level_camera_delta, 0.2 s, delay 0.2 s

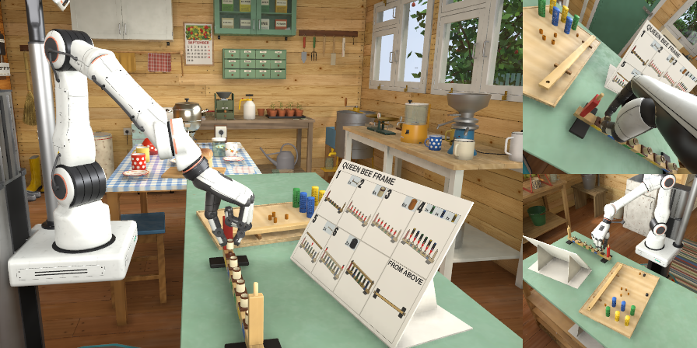R -73 400 997, 0 100 0, 98 0 21, 2, tips 22 49 176, 23 82 178, 9 62 95, -14 59 85, -30 58 77. Base. Camera 486, 0 23 97, 100 -1 0

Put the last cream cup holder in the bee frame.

R499504501500500500498t501508498i501492497m500501494r499501495l500501496 B500500500
